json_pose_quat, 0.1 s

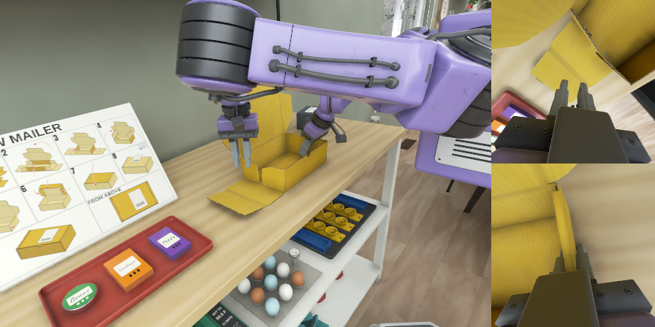R 527 -69 23, 47 3 -88, 7 -100 0, 14. L 503 235 110, 0 0 -100, -77 -63 0, 19. Base. Camera -8 668 423, 68 -59 -43, -69 -72 -10
{"right": {"position": [0.527, -0.069, 0.023], "rotation": [0.006, -0.970, -0.032, -0.243], "gripper": 0.014}, "left": {"position": [0.503, 0.235, 0.110], "rotation": [0.001, 0.904, -0.428, 0.003], "gripper": 0.019}, "base": [0.000, 0.000, 0.000]}

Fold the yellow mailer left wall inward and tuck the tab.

{"right": {"position": [0.529, -0.070, 0.020], "rotation": [0.005, -0.968, -0.030, -0.251], "gripper": 0.008}, "left": {"position": [0.502, 0.272, 0.101], "rotation": [0.002, 0.963, -0.269, 0.001], "gripper": 0.015}}
